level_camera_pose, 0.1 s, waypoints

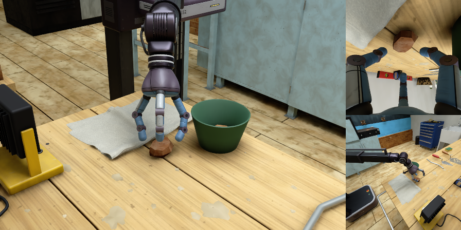R -23 461 735, 0 84 -54, 87 -27 -42, 78, tips 0 -47 147, 40 24 147, -41 23 147. Camera 1369, 0 49 87, 100 -1 0
R494615434500584446587473458078t500500500i500500500m500500500

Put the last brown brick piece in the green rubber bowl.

R494616434t500499500
